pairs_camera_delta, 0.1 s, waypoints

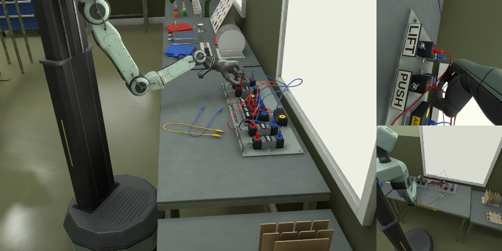R 279 -218 1964, 63 75 -21, 71 -44 55, 0, tips 23 41 129, 25 65 131, 8 54 75, -14 52 67. Base. Camera 906, -4 -86 -51

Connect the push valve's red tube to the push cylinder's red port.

position x=-2 y=+5 z=+4 rotation rx=-1.5 ry=+0.8 rz=-1.5 grip=+1 thumb thumb_x=+1 thumb_y=+10 thumb_z=-4 index index_x=+2 index_y=-9 index_z=-5 middle middle_x=+0 middle_y=+0 middle_z=+0 ring ring_x=+1 ring_y=-1 ring_z=+1 | base forward=+0 left=+0 turn_left=+0.0
